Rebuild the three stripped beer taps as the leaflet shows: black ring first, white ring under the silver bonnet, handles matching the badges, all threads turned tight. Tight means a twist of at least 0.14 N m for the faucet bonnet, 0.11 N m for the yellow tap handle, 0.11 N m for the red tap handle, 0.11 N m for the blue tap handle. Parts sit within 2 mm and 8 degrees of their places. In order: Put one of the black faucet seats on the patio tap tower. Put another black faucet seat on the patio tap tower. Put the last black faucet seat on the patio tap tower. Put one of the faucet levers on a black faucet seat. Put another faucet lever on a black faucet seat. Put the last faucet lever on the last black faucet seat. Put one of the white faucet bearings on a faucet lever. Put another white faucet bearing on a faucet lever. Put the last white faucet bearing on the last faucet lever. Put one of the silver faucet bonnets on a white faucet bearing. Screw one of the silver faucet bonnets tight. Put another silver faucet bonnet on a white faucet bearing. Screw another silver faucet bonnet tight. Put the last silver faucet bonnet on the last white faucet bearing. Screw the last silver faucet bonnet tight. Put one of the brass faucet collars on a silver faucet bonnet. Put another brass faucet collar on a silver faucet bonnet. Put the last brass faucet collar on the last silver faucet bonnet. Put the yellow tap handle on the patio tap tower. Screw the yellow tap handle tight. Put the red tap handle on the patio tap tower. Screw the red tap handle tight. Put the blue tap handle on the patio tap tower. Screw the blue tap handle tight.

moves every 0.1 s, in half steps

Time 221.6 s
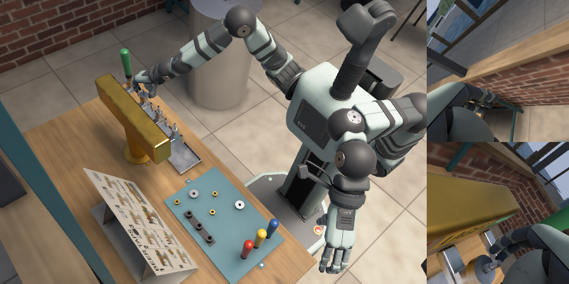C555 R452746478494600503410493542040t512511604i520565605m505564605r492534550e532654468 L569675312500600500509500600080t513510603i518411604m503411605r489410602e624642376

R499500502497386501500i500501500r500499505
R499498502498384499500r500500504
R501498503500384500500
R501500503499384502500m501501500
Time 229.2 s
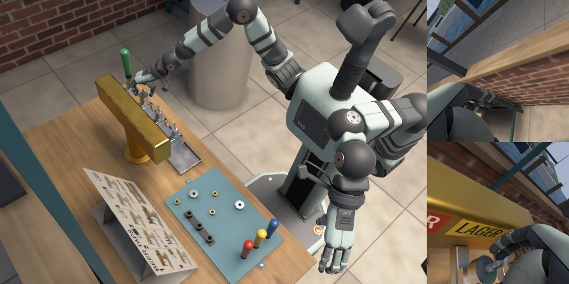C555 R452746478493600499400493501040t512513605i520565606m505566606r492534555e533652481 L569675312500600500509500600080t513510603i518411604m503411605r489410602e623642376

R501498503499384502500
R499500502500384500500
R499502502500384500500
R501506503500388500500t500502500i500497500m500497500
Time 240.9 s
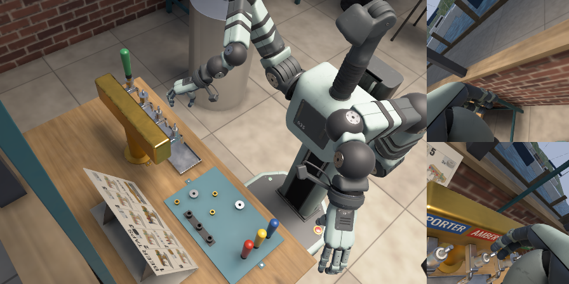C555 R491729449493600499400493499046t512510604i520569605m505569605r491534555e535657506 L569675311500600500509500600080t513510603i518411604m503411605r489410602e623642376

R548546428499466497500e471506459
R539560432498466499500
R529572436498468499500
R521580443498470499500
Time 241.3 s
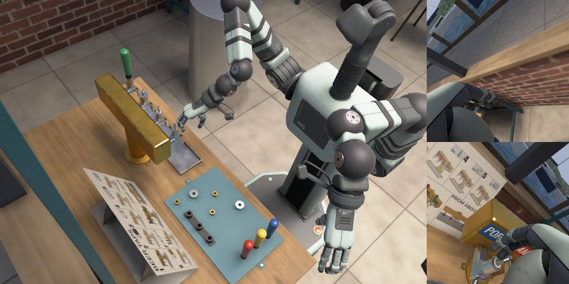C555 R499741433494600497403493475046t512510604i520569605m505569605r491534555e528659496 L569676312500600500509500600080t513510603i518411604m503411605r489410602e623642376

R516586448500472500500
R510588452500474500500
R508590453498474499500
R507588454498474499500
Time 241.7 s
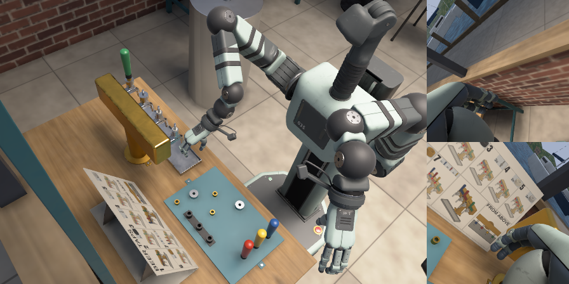C555 R501761422495600495411493456046t512510604i520569605m505569605r491534555e518668483 L569675311500600500509500600080t513510603i518411604m503411605r489410602e623642376

R507588454500474500500
R508590455499474502500
R508590455497474501500
R508590457498476499500
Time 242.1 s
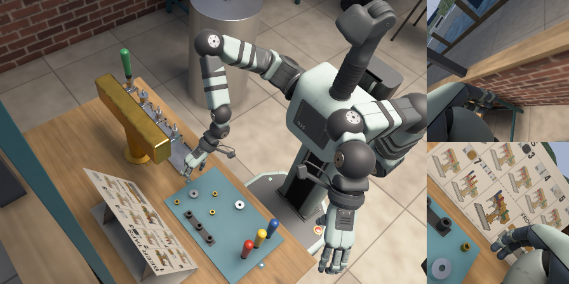C555 R502781412495600494421493439046t512510604i520569605m505569605r491534555e509683474 L569675311500600500509500600080t513510603i518411604m503411605r489410602e624642376

R506588465500482500500
R505582476500486500500
R504566487
R503542495
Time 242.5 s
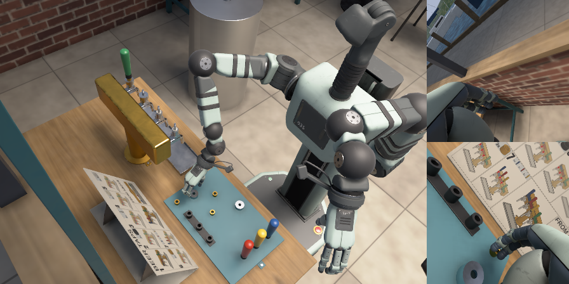C555 R502799406496600494428493431046t512510604i520569605m505569605r491534555e506697467 L569676311500600500509500600080t513510603i518411604m503411605r489410602e624642376

R503522499
hold
hold
R502498501500498500500
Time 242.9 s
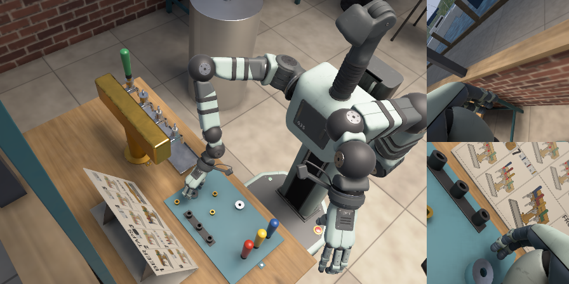C555 R503802406496600494428493431046t512510604i520569605m505569605r491534555e506700466 L569675312500600500509500600080t513510603i518411604m503411605r489410602e624642377

R502498501
hold
R502500501
R501506503
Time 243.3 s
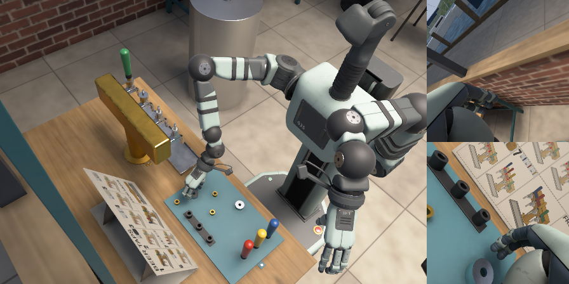C555 R503803406496600494428493431046t512510604i520569605m505569605r491534555e506700467 L569675311500600500509500600080t513510603i518411604m503411605r489410602e624642376

R499514502
R499518502
R501516503t500503500i500498500m500498500
R502508501t500506500i500494500m500494500
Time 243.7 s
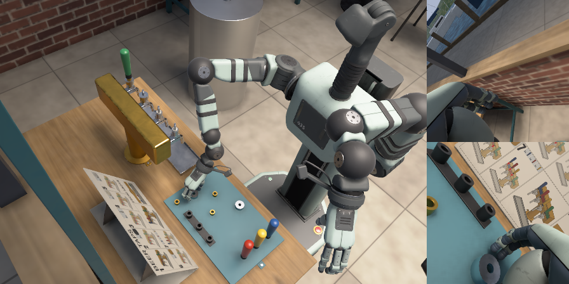C555 R502806407496600494428493431044t512511604i520568605m505568606r491534555e505702466 L569675311500600500509500600080t513510603i518411604m503411605r489410602e624642376

Rt500510500i500491500m500491500
Rt500510500i500490500m500495500
Rt500504500i500494500m500495500
Rt501499500i500499500m500499500
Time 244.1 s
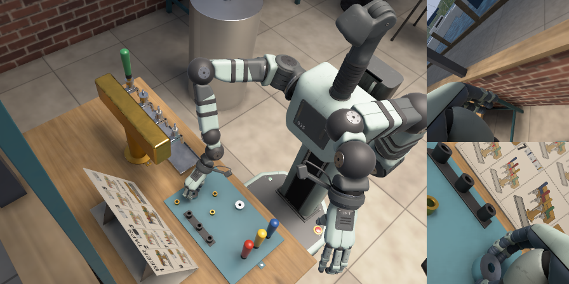C555 R502806406496600494428493431030t512518605i520561606m505561606r491534555e505702466 L569675311500600500509500600080t513510603i518411604m503411605r489410602e624642376

Rt501504499i499497499m500497499r500500499
Rt501508498i499496498m500496498r500500497
Ri499496499
Rt500509498i499495499m500496499
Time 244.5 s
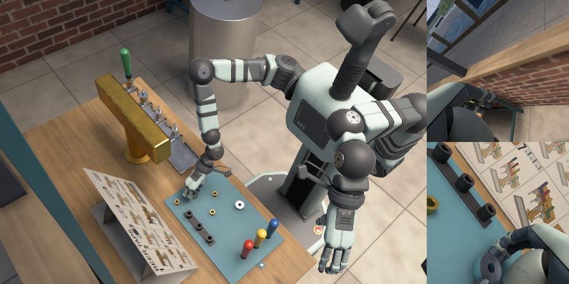C555 R502806406496600494428493431029t513518604i520560605m505560605r491534553e505702466 L569675311500600500509500600080t513510603i518411604m503411605r489410602e624642376

Rr500500498
R501500503t500508499r500500498
Rr500500498
hold
Rr500501498
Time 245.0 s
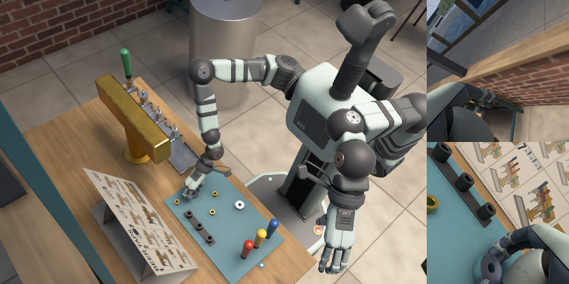C555 R502806407496600494428493431029t512518604i520560605m505560605r491534550e505702466 L569675312500600500509500600080t513510603i518411604m503411605r489410602e624642376

hold
hold
R502492501r500501498
R502478501
R501454503500498500500
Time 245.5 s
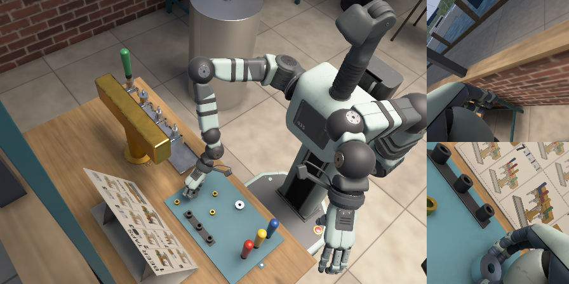C555 R502805407496600494428493430029t512518604i520560605m505560605r491535548e505701466 L569675311500600500509500600080t513510603i518411604m503411605r489410602e624642376

R502428510500494500500e503450539
R499410524499488502500e507438568
R500402538500480500500e514436596
R501406549500472500500e522446615
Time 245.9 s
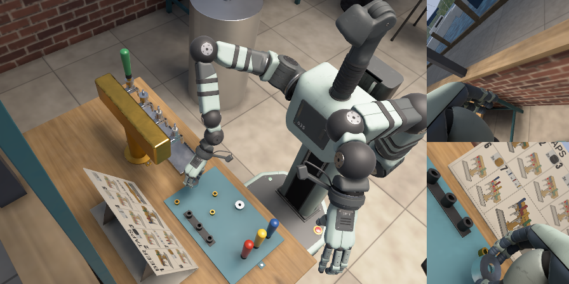C555 R502786411497600493435493424029t512518604i520560605m505560605r491535547e507688481 L569676311500600500509500600080t513510603i518411604m503411605r489410602e624642376

R500416555500466500500
R500422560500464500500
R501422558500464500500
R501422558502464501500
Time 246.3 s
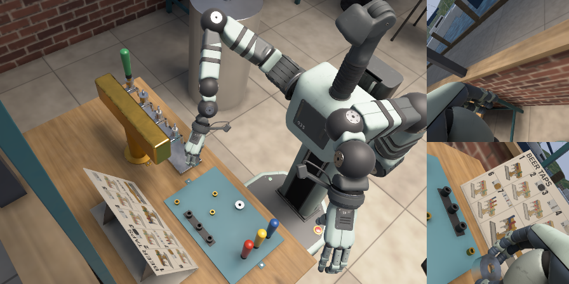C555 R502769423498600491458491410029t512518604i520560605m505560605r491535547e516683509 L569675312500600500509500600080t513510603i518411604m503411605r489410602e623642376

R501420558502462501500
R501422558500462500500e544544588
R496422558501464498500e529570572
R488426556503466499500e515566543
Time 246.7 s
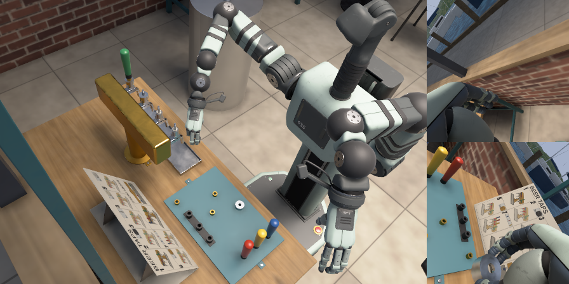C555 R503752436501599490486490402029t512518604i520560605m505560605r491535547e526693529 L569675312500600500509500600080t513510603i518411604m503411605r489410602e623642376

R480432555502466501500e506540516
R468438551502464501500
R458442546503464499500
R445446540503466499500
